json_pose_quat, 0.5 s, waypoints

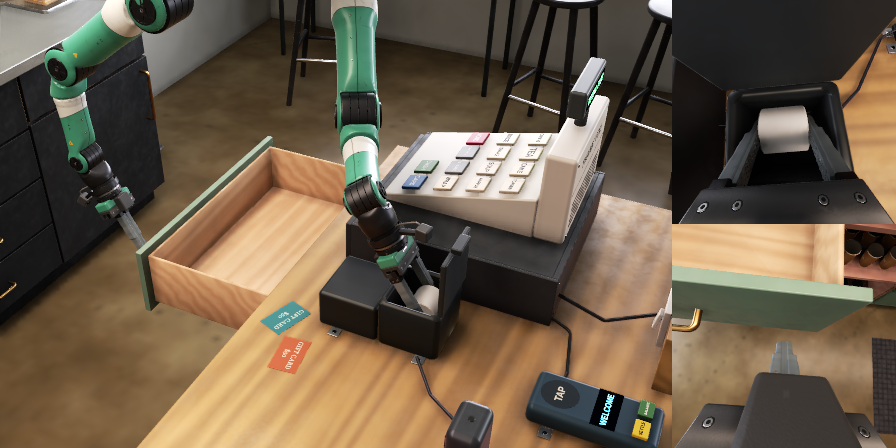R -114 -296 90, 37 31 -87, 65 -76 0, 0. L 518 114 254, 41 35 -84, 64 -77 0, 57. Base. Camera 1508 -505 1270, -74 33 -58, 41 91 -1
{"right": {"position": [-0.114, -0.296, 0.090], "rotation": [0.086, -0.909, -0.333, -0.236], "gripper": 0.000}, "left": {"position": [0.518, 0.114, 0.254], "rotation": [0.097, -0.903, -0.326, -0.264], "gripper": 0.057}, "base": [0.000, 0.000, 0.000]}

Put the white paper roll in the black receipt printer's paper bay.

{"right": {"position": [-0.115, -0.296, 0.091], "rotation": [0.085, -0.909, -0.334, -0.235]}, "left": {"position": [0.524, 0.118, 0.232], "rotation": [0.095, -0.903, -0.325, -0.264], "gripper": 0.052}}
